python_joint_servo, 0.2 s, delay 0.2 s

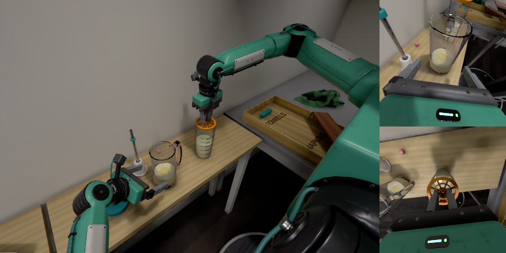R joints 100 23 -99 103 -83 83 -101, 537 -31 193, 0 -1 -100, 0 -100 1, 21. L joints 12 55 -18 111 105 -62 -59, 513 247 102, 18 -84 -51, -98 -21 0, 110. Torso joints 609. Base. Camera 144 412 641, 57 -52 -64, -66 -75 2
right.servo_j([1.740, 0.400, -1.736, 1.797, -1.448, 1.443, -1.764])
right.gripper.move(0.021)
left.servo_j([0.208, 0.959, -0.307, 1.931, 1.838, -1.090, -1.035])
left.gripper.move(0.110)
torso.move(0.609)
base.move(0.000, 0.000, 0.000)

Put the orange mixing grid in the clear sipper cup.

right.servo_j([1.722, 0.400, -1.747, 1.798, -1.468, 1.429, -1.762])
right.gripper.move(0.017)
left.servo_j([0.256, 1.051, -0.331, 1.923, 1.768, -1.146, -0.920])
